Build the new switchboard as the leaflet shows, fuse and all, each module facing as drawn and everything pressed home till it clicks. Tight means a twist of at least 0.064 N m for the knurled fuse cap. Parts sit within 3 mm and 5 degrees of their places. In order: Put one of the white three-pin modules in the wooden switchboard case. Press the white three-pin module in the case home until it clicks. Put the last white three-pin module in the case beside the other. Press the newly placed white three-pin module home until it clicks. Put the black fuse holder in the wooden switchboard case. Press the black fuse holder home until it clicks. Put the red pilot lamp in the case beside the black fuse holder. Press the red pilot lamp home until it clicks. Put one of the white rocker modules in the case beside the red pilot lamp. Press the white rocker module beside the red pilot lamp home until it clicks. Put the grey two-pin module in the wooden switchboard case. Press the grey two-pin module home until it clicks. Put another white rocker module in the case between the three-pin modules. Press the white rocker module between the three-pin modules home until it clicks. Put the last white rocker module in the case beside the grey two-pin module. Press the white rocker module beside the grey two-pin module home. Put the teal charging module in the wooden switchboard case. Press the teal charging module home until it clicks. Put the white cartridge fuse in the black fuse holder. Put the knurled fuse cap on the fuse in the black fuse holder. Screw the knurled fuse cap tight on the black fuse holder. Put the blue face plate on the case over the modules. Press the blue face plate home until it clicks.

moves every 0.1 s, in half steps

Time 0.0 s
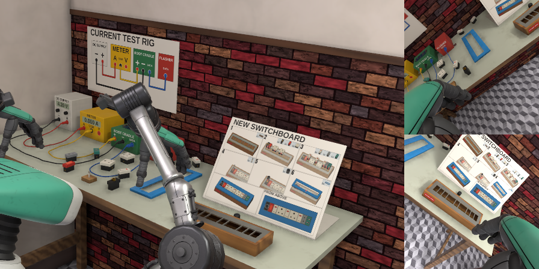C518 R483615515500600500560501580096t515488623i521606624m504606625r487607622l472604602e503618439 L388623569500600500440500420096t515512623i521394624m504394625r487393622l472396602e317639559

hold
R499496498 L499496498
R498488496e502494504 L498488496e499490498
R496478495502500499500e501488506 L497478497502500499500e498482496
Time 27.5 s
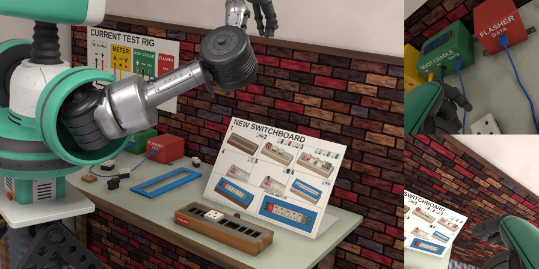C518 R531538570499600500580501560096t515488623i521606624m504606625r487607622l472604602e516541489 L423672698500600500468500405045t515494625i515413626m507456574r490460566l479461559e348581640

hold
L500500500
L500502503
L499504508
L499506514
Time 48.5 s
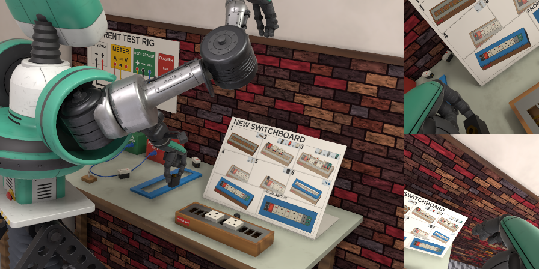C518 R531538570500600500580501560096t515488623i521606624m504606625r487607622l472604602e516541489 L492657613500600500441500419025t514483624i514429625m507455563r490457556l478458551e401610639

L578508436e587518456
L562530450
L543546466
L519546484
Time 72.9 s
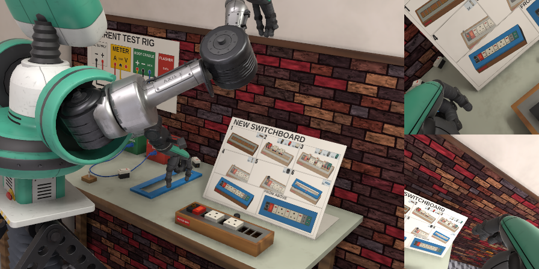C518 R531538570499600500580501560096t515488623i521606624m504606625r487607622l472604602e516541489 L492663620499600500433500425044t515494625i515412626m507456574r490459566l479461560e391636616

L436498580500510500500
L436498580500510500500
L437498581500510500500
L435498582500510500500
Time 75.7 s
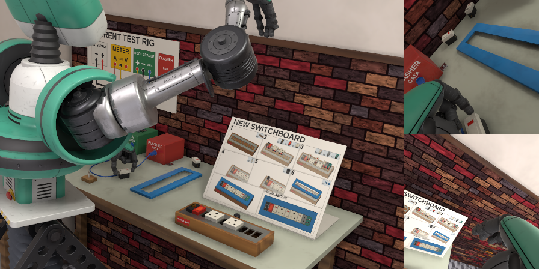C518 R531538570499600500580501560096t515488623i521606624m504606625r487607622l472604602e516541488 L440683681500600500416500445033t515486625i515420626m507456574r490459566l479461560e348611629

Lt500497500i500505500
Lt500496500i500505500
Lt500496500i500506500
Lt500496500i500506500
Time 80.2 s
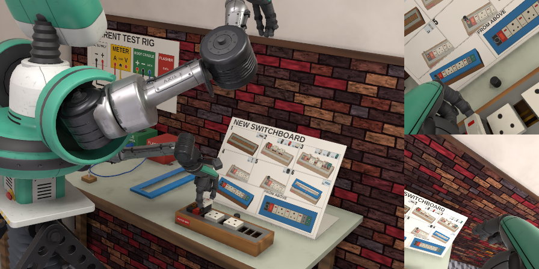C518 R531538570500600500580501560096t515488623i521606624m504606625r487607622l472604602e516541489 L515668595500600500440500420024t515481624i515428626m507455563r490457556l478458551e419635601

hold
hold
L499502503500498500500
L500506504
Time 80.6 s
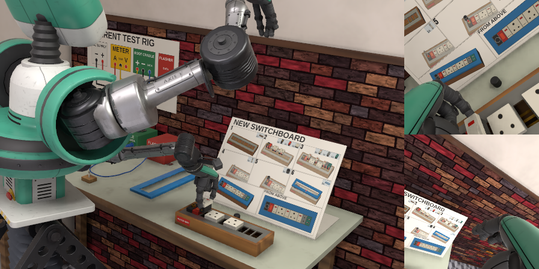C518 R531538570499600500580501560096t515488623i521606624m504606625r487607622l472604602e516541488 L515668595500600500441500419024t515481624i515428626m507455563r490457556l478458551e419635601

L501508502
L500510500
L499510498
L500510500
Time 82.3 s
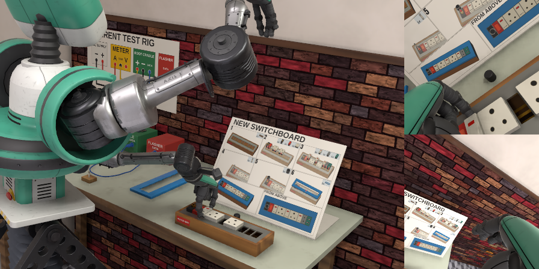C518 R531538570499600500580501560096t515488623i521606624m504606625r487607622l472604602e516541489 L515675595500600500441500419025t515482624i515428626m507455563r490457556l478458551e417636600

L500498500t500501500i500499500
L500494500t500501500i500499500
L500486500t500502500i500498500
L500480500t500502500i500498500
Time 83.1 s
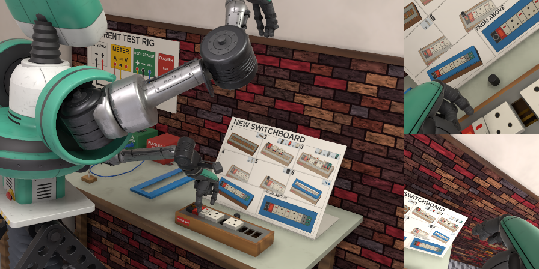C518 R531538570499600500580501560096t515488623i521606624m504606625r487607622l472604602e516541489 L515671595500600500441500419034t515487625i515420626m507456569r490460561l478460555e418636601

Lm500500505l500500503
Lm500501504r500499503l500500502
Lt500497500i500503500r500500503l501501503
Lt500491500i500509500
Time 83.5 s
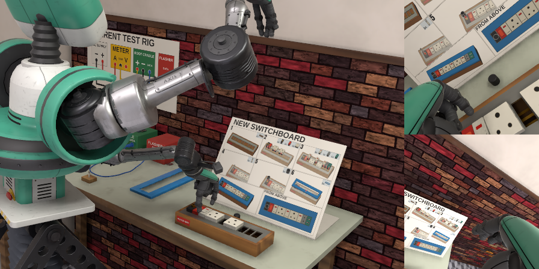C518 R531538570499600500580501560096t515488623i521606624m504606625r487607622l472604602e516541489 L515671596500600500441500419031t515486625i515422626m507457574r490460565l478461559e418636601

L499500498t500488500i500512500
Lt500489500i500507500
L499502498t500496500i500506500
Li500503499
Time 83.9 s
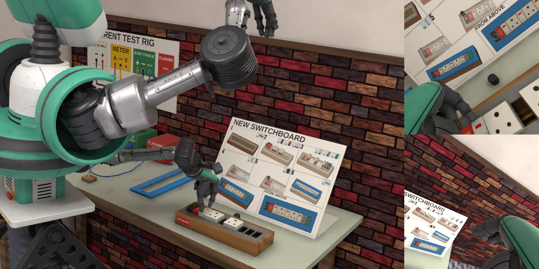C518 R531538570499600500580501560096t515488623i521606624m504606625r487607622l472604602e516541489 L515671595500600500441500419015t515475625i515432626m507457574r490460566l479461560e418636600

L499502498t500496499i500508498r500500499
L500504500t500498500i500501500r501500500
L500508500t500498500r500500501
L500510500r500500501
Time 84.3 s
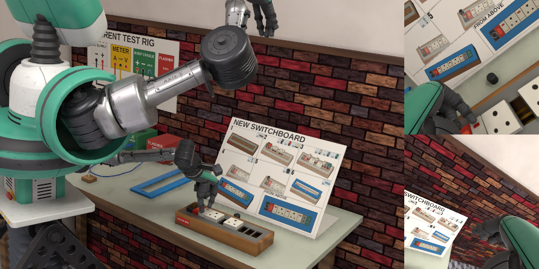C518 R531538570499600500580501560096t515488623i521606624m504606625r487607622l472604602e516541489 L515672595500600500441500419012t515473624i515435626m507457574r491460566l479461560e418636600

L500510500i500499500
L499512498501500502500
L499518498
L500522500
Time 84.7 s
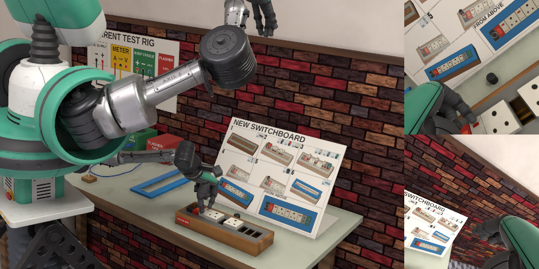C518 R531537570500600500580500560096t515488623i521606624m504606625r487607622l472604602e516541489 L515673595501600501441501419012t515473624i515434625m507457574r490460567l479461560e418636600

L498526501i500499500e496502506
L498530501
L503502501499500503500
L500500500
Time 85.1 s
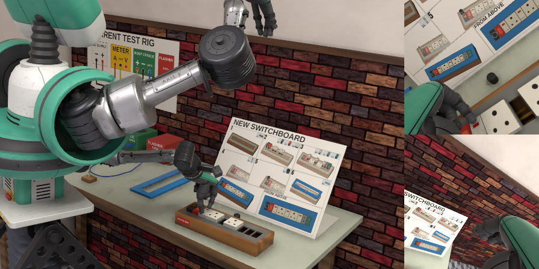C518 R531538570500600500580500560096t515488623i521606624m504606625r487607622l472604602e516541489 L515673595501600501441501419012t515473625i515434625m507457574r490460567l479461560e418636601

Li500498501
Li500500501
hold
Li500501500
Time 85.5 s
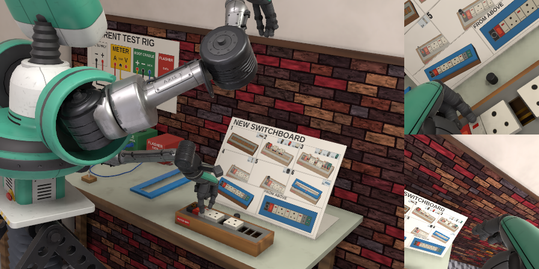C518 R531538570500600500580501560096t515488623i521606624m504606625r487607622l472604602e516541489 L515673595500600501441501419013t515473625i515433626m507457574r490460567l479461560e419636601

L498496501t501502500i500498499
L498470501498502501500t501508500i500492499
L495440503t501514499i500486499
L486414511t500517500i500484500
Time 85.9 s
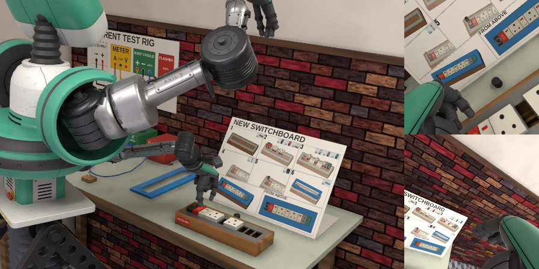C518 R531538570499600500580501560096t515488623i521606624m504606625r487607622l472604602e516541489 L515666595500600500441500419024t516480624i515425625m507457574r490460567l479461560e419635602

L474406524t500514500i500488500
L457416541500502500500t499508500
L442432555
L430456567499502503500
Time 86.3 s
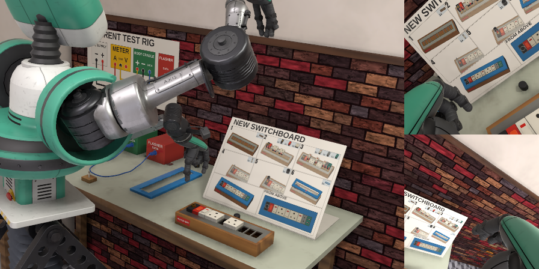C518 R531538570499600500580501560096t515488623i521606624m504606625r487607622l472604602e516541489 L504648605501600500440500420043t515494624i515413625m507457574r490460567l479461560e415634608

L424476572499504503500
L423488575
L421496576501504502500
L420498574e406490541
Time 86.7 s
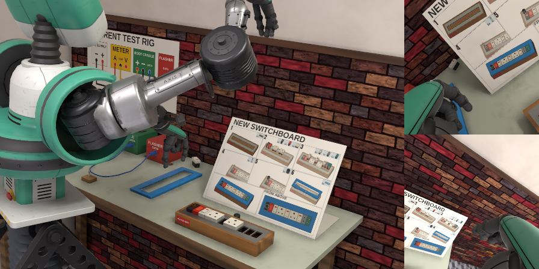C518 R531538570499600500580501560096t515488623i521606624m504606625r487607622l472604602e516541489 L489646619500600499438499421044t515494624i515413625m507457574r490460567l479461560e398635617

L422498573500502500500e405484537
L423498575500504500500
L422500573
L422498573501502502500
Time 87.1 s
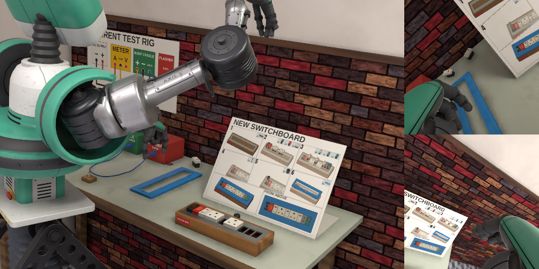C518 R531538570499600500580501560096t515488623i521606624m504606625r487607622l472604602e516541488 L469646636500600499436499423044t515494624i515413625m507457574r490460567l479461560e377631623

L423500575501504502500
L423500575
L424498572500502500500
L424498572500504500500
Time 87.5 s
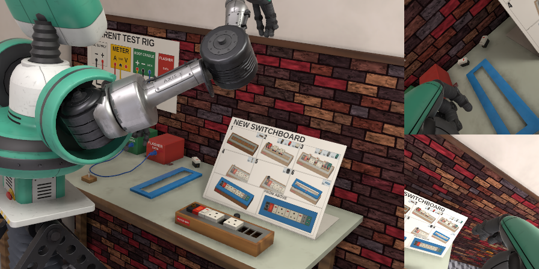C518 R531538570499600500580501560096t515488623i521606624m504606625r487607622l472604602e516541488 L454646650500600499435499424044t515494624i515413625m507457574r490460567l479461560e357623625

L425498574
L425498574502502499500
L425498574502502499500
L423498575501504502500
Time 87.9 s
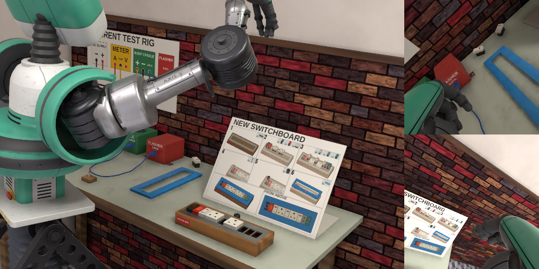C518 R531538570499600500580501560096t515488623i521606624m504606625r487607622l472604602e516541488 L435646668500600500433500426044t515494624i515413625m507457574r490460567l479461560e343617619

L424498577
L424500577500502500500
L423500575500502500500
L423498575501502502500
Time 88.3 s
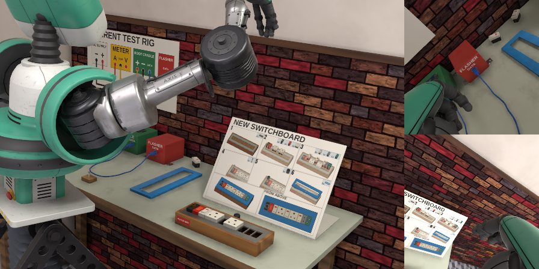C518 R531538570499600500580501560096t515488623i521606624m504606625r487607622l472604602e516541488 L418646684500600499431500427044t515494624i515413625m507457574r490460567l479461560e338617615

L424498577501504502500
L424498577e492486506
L423500575502502499500e494484512
L426506571502502499500
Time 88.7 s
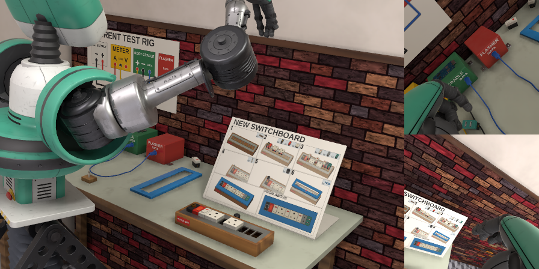C518 R531538570499600500580501560096t515488623i521606624m504606625r487607622l472604602e516541488 L400646700500600499430500429044t515494624i515413625m507457574r490460567l479461560e337614616

L431516569501502502500
L439528563501502502500
L447544552
L461558539
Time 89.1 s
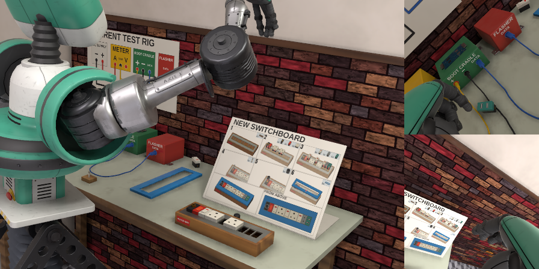C518 R531538570500600500580501560096t515488623i521606624m504606625r487607622l472604602e516541489 L389652711500600499429499430044t515494624i515413625m507457574r490460567l479461560e339613619

L471566527
L482568518502500499500
L491566509
L495554504
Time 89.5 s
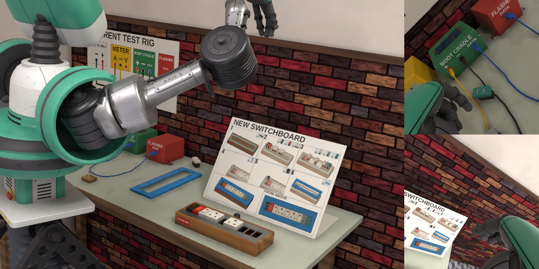C518 R531538570500600500580501560096t515488623i521606624m504606625r487607622l472604602e516541489 L384668715500600499428500430044t515494624i515413625m507457574r490460567l479461560e342615620

L498538501
L500518500
L500506500
hold
hold
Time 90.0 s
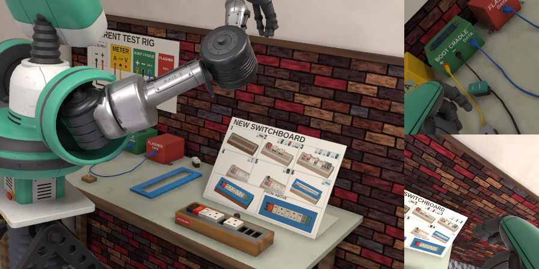C518 R531538570499600500580501560096t515488623i521606624m504606625r487607622l472604602e516541489 L384672715500600500428500430044t515494624i515413625m507457574r490460567l479461560e343617620

L497518499t500496500i500504500
L493536499t500494500i500506500
L493544499
L495540498t500495500i500505500
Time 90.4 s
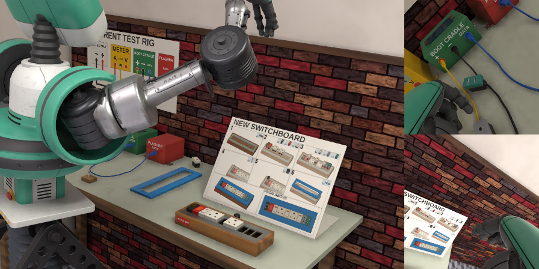C518 R531538570500600500580501560096t515488623i521606624m504606625r487607622l472604602e516541489 L383678715500600500428500430036t515489624i515418625m507457574r490460567l479461560e345619620

L497530499i500505500
L500518500t500497500i500505500
L500508500t501497500i500505500
Lt501496500i500505500
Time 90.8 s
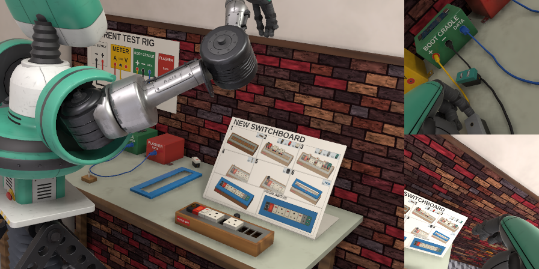C518 R531538570499600500580501560096t515488623i521606624m504606625r487607622l472604602e516541489 L383683714500600500428500430029t515485624i515424625m507457574r490460567l479461560e346620620

Lt500496500i500504500
Lt500496500i500504500
Lr500500499
Lt501489499i501511498m500500498r500500497l500500498
Lt501483497i502517496m500500497l501500497
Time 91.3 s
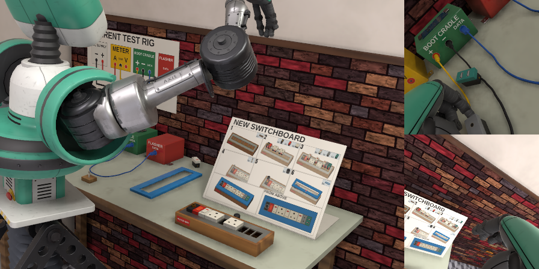C518 R531538570499600500580501560096t515488623i521606624m504606625r487607622l472604602e516541489 L383683714500600500428500430025t515482624i515428625m507457573r490460565l479461558e346620620

Lt501482496i502518495m500500497r500500497
L500494500t501480496i502519495m500500497r500500497l501499497
L500470500m500500497r500500497
L502442499m500500497r500500497l500500498
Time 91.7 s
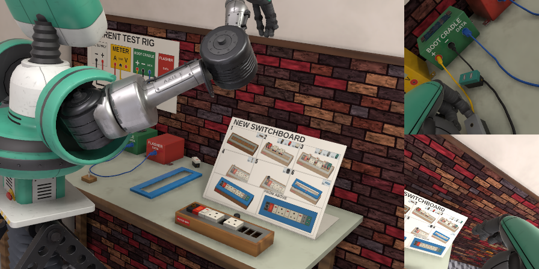C518 R531538570499600500580501560096t515488623i521606624m504606625r487607622l472604602e516541489 L383681714500600500428500430024t515482624i515428625m507457569r490460561l479460555e345619620

L503416496m500500497r500500497l500500498
L506404490502504499500
L521414470500516500500m500500497r500499497l500499498e472478493
L537434447500530500500e475484490
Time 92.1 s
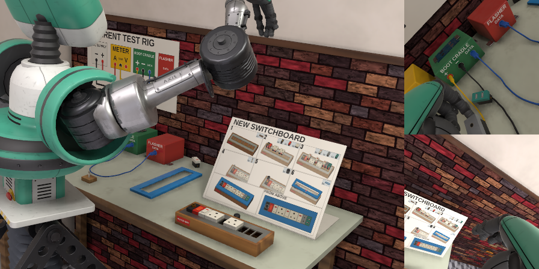C518 R531538570499600500580501560096t515488623i521606624m504606625r487607622l472604602e516541489 L386661710500600501423501436024t515482624i514428625m507457565r491459558l479460553e339615618

L549462427500540500500
L558488417498546501500m500499498r499499499l500499499
L561500411498550501500
L561502411498550501500
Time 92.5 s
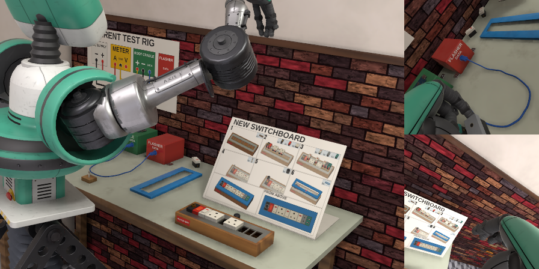C518 R531538570499600500580501560096t515488623i521606624m504606625r487607622l472604602e516541489 L398657693500600501406500465024t515482624i514429625m507456563r490458557l478459551e337616614

L561502411497550499500m500499499r500499499
L561502411497550499500
L561502411497550499500
L561502411498550501500
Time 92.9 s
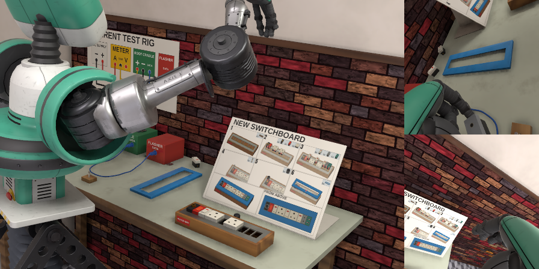C518 R531538570500600500580501560096t515488623i521606624m504606625r487607622l472604602e516541489 L412657675500600501400500501025t515482624i514429625m507455562r490458556l478459551e337617613

L562502412499550498500e505492515
L560502413499550498500e510490520
L559502411497550499500
L561500411497550499500
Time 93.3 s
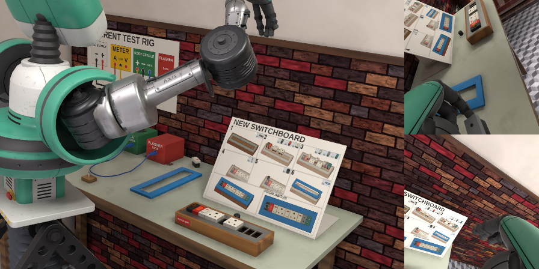C518 R531538570500600500580501560096t515488623i521606624m504606625r487607622l472604602e516541489 L426657656500600501407500537025t515482624i514429625m507455562r490458556l478459551e338615617

L559502411500550500500
L560500413500550500500
L560500413497550499500
L560500413497548499500
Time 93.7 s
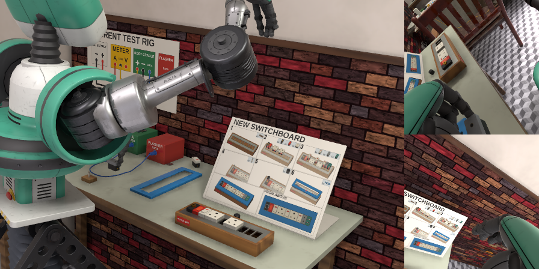C518 R531538570500600500580501560096t515488623i521606624m504606625r487607622l472604602e516541488 L437657640500600501424499564025t515482624i514429625m507455562r490458556l478459551e346613625

L560500413499548498500
L561500415499548498500
L561500415499548498500
L561500415499548498500
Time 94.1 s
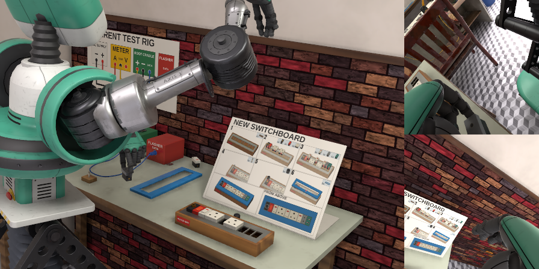C518 R531538570500600500580501560096t515488623i521606624m504606625r487607622l472604602e516541489 L453658620500600501455500590025t515482624i514429625m507455562r490458556l478459551e361619630

L560500413497550499500
L561500415497548499500
L561500415500548500500
L563498414500548500500
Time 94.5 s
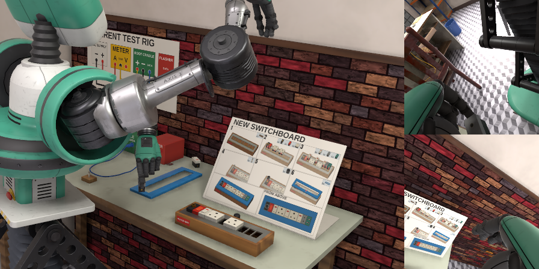C518 R531538570500600500580501560096t515488623i521606624m504606625r487607622l472604602e516541489 L467658601500600500491500600025t515482624i514429625m507455562r490458556l478459551e384626629

L562498412499548498500
L560498413499548498500e609494477
L560500413500548500500t500480496r500499500e609476481
L561500415500548500500e610468474
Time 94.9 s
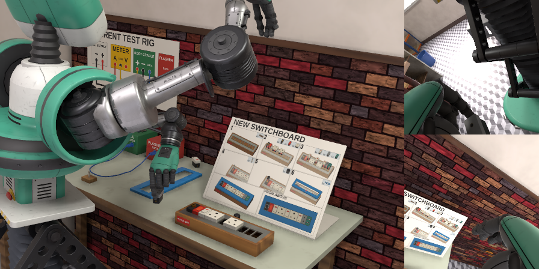C518 R531538570500600500580501560096t515488623i521606624m504606625r487607622l472604602e516541489 L480658583500600500528500596025t514482624i514428625m507455562r490457556l478459551e408625624

L560498413497548499500e609462463
L559498416497546499500e605450460
L550498429499538498500e590444466
L537498449499528498500e566450471
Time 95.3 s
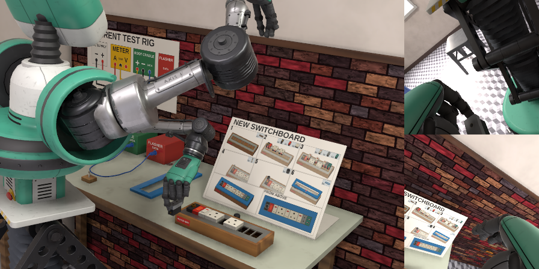C518 R531538570499600500580501560096t515488623i521606624m504606625r487607622l472604602e516541489 L492658567500600500556500583025t514482624i514428625m507455562r490457556l478459551e431615617

L518498473499516498500e534472483
L505498491e511490495
hold
hold
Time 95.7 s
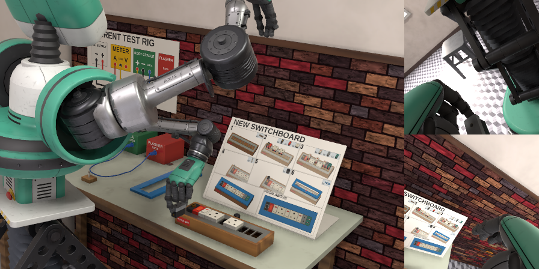C518 R531538570500600500580501560096t515488623i521606624m504606625r487607622l472604602e516541488 L494657565500600500560500580025t514482624i514428625m507455562r490457556l478459551e436611615

hold
B503498500
B509495500
B516491500
